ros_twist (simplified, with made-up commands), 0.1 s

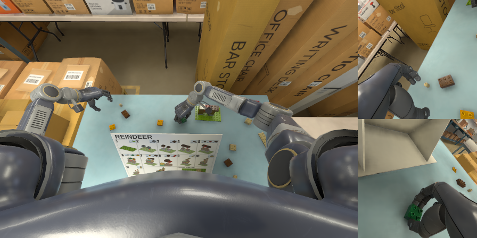R 405 -24 800, -1 0 -100, -50 86 0, 26, tips 16 25 124, 24 66 125, 6 65 125, -10 40 63, -21 39 57. L 443 400 913, 0 0 -100, -82 57 0, 60, tips 15 -9 124, 24 -84 126, 6 -84 125, -10 -40 66, -22 -39 59. Base. Head 0 66. Camera 93 1 1508, 40 0 -91, 0 -100 0

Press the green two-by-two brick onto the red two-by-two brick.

right_twist: {linear: {x: 0.001, y: -0.003, z: 0.015}, angular: {x: 0.00, y: 0.00, z: 0.00}}
right_gripper: {position: 0.011}
right_thumb: {thumb_x: 0.002, thumb_y: 0.011, thumb_z: 0.005}
right_index: {index_x: 0.002, index_y: -0.014, index_z: -0.005}
right_middle: {middle_x: -0.004, middle_y: -0.014, middle_z: 0.002}
right_ring: {ring_x: 0.000, ring_y: -0.001, ring_z: -0.013}
right_little: {little_x: -0.001, little_y: 0.010, little_z: -0.003}
left_twist: {linear: {x: 0.000, y: 0.000, z: 0.000}, angular: {x: 0.00, y: 0.00, z: 0.00}}
left_gripper: {position: 0.060}
left_thumb: {thumb_x: 0.000, thumb_y: 0.000, thumb_z: 0.000}
left_index: {index_x: 0.000, index_y: 0.000, index_z: 0.000}
left_middle: {middle_x: 0.000, middle_y: 0.000, middle_z: 0.000}
left_ring: {ring_x: 0.000, ring_y: 0.000, ring_z: 0.000}
left_little: {little_x: 0.000, little_y: 0.000, little_z: 0.000}
cmd_vel: {linear: {x: 0.000, y: 0.000}, angular: {z: 0.00}}
head: {pan: 0.00, tilt: 0.00}
